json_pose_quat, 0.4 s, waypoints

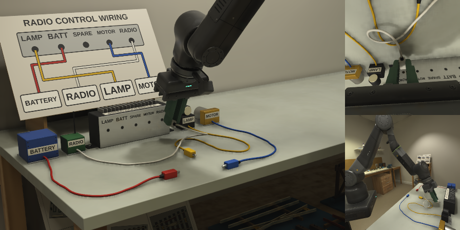R 606 -187 53, 30 -29 -91, 71 71 0, 13. Camera 391 922 355, 18 -95 -25, -98 -18 -2
{"arm": {"position": [0.606, -0.187, 0.053], "rotation": [0.198, 0.375, 0.902, -0.081], "gripper": 0.013}}

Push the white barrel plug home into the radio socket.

{"arm": {"position": [0.617, -0.199, 0.053], "rotation": [0.199, 0.371, 0.904, -0.080], "gripper": 0.000}}
